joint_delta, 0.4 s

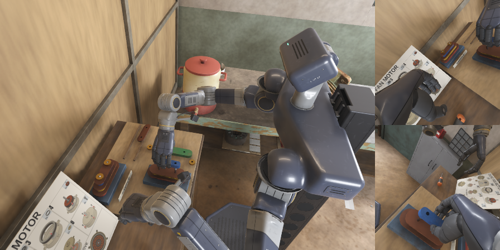R joints 17 69 -64 87 87 -80 -31, 436 61 139, -1 4 -100, -7 100 4, 18, tips 15 31 124, 22 65 125, 4 64 125, -12 63 122, -27 62 109. L joints 77 73 -53 107 81 -93 2, 439 333 215, -1 -1 -100, -94 33 0, 40, tips 15 -19 124, 21 -74 126, 4 -74 126, -12 -75 122, -27 -76 110. Torso joints 530. Base. Camera 269 640 912, 12 -72 -69, -98 -20 4

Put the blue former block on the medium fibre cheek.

R500496498498498502495485t500530486i499481493m500491496r500494499l500500500 L500500500500500500500501t500501500i500499500m500500500r500500500l500500500 B500500500
